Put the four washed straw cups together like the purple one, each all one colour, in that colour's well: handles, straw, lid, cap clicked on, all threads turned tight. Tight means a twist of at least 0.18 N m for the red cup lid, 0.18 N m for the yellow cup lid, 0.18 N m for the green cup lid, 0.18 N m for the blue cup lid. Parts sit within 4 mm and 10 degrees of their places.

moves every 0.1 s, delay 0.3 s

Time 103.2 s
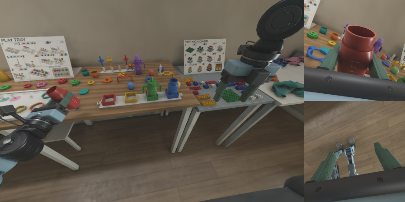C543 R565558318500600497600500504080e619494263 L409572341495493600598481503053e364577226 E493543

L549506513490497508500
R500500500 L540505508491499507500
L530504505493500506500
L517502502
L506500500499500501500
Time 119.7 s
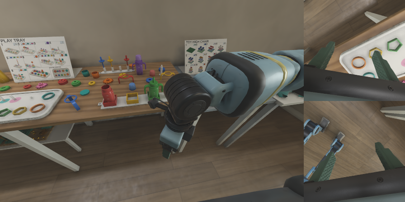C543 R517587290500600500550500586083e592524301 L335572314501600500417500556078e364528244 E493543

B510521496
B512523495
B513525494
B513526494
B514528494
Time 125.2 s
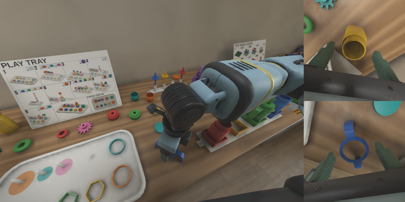C543 R516593289500600500550500586083e590527302 L335585316500600500416500555078e364533245 E493543

R500505500500500500474 L500515500
L500508500
L500504500
hold
hold
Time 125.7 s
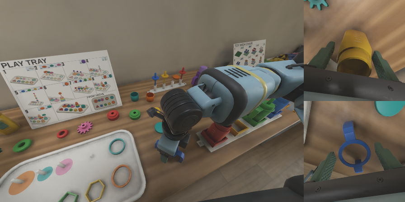C543 R516596289500600500550500586066e590529303 L335595316500600500416500554078e363537245 E493543

L500500500500500500469
hold
hold
hold
hold
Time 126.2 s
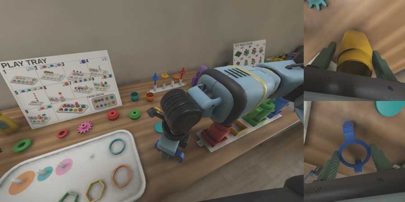C543 R516596289500600500550500586061e590529303 L335596316500600500416500555058e363538245 E493543

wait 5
L499500499
hold
hold
hold
R500491500 L500484500
R500481500 L501466500500499500500
R501473501500498500500e501493497 L504450500500496499500e504478502
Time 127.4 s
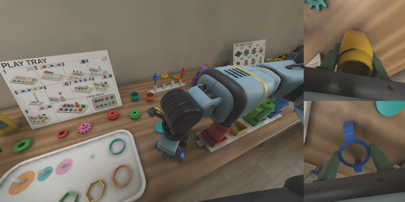C543 R516596289500600500550500586061e590529303 L335596316500600500416500555053e363538244 E493543

R503468502500495500500e506483494 L508442498500494500500e504473502
R508468505500492500500e511478490 L519442497500493500500
R513470508500490500500 L532450495499492500500
R518472512500488500500 L546461494499492500500
R521476515500486499500 L556475494500491500500
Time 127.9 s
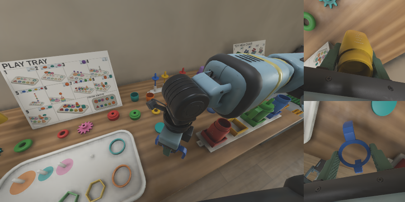C543 R517583290500600500546500589061e593522300 L337573316500600500413500549053e365527244 E493543

R523480517500486499500 L560488493500490499500e497495490
R523481518500485499500 L563496493500490499500e498497493
R524483518499484499500 L564500493500490499500e500497498
R525484518500484499500 L564501493500490499500e503494504
R527486518500484500500 L564501493499489499500
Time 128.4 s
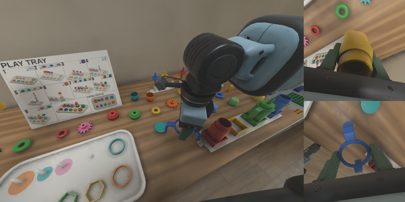C543 R528569297500600500522500597061e605520293 L365557313500600500406500533053e363523238 E493543

R527486519500484500500 L564500493499489499500
R526487519500485499500 L564501493500489499500
R525487519500485499500 L565502493500489499500e513486518
R526487519500485499500 L565502493500489499500e517483521
R527487519500487500500 L565500493500489499500e520484524
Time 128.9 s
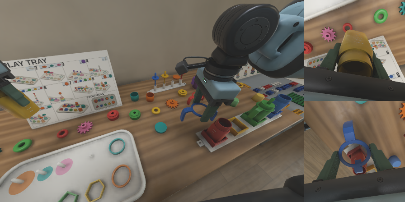C543 R542561307499600500492500600061e615522287 L400557309499600500401499514053e366519243 E493543

R525487518500489500500 L565500493500489499500e525483527
R522488516500490500500 L565501493500490498500e529482528
R517491512500493499500e505494493 L564501493500490498500e533482528
R512494509500495499500e504490493 L565500493500490499500e538481528
R506497504 L564500493500490499500e542486530
